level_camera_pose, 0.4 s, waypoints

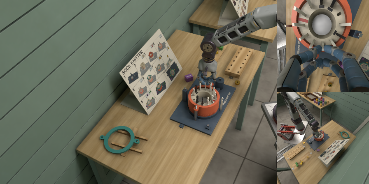R 240 1185 1177, -1 100 1, -96 -1 29, 2, tips 18 -8 146, 18 9 146, -18 6 146, -18 -6 145. Camera 1335, -7 72 69, 99 10 0
R560796544499600501404499529002t500500500i500500500m500500500r500500500

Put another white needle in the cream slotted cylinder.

R560796544499600501404499529008t500496500i500504500m500504500r500496500
